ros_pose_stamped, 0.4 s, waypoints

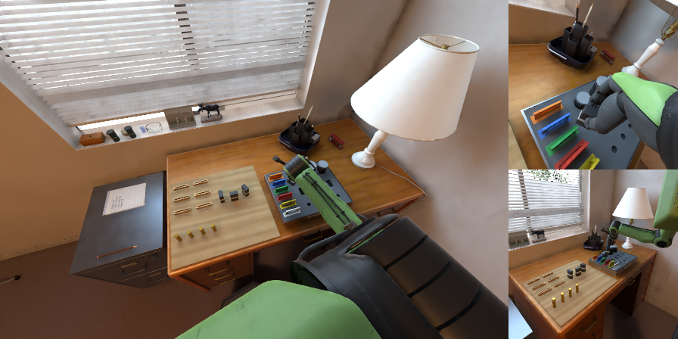R 458 -416 150, 14 7 -99, 33 -94 -2, 15, tips 15 31 124, 24 61 125, 6 61 125, -10 43 55. Base. Head -28 52. Camera 116 -36 812, 54 -29 -79, -47 -88 0
pose: {position: {x: 0.4577, y: -0.4159, z: 0.1496}, orientation: {x: -0.983, y: -0.168, z: -0.074, w: 0.025}}
gripper: {position: 0.0153}
thumb: {thumb_x: 0.0151, thumb_y: 0.0309, thumb_z: 0.1239}
index: {index_x: 0.0238, index_y: 0.0612, index_z: 0.1249}
middle: {middle_x: 0.0057, middle_y: 0.0611, middle_z: 0.1251}
ring: {ring_x: -0.0099, ring_y: 0.0428, ring_z: 0.0555}
base: {forward: 0.0000, left: 0.0000, turn_left: 0.000}
head: {pan: -0.488, tilt: 0.907}

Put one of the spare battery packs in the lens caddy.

pose: {position: {x: 0.4131, y: -0.5016, z: 0.1181}, orientation: {x: -0.995, y: 0.063, z: -0.077, w: 0.003}}
gripper: {position: 0.0009}
thumb: {thumb_x: 0.0161, thumb_y: 0.0442, thumb_z: 0.1206}
index: {index_x: 0.0228, index_y: 0.0554, index_z: 0.1230}
middle: {middle_x: 0.0054, middle_y: 0.0543, middle_z: 0.1222}
ring: {ring_x: -0.0098, ring_y: 0.0429, ring_z: 0.0554}
base: {forward: 0.0001, left: 0.0000, turn_left: 0.000}
head: {pan: -0.485, tilt: 0.907}
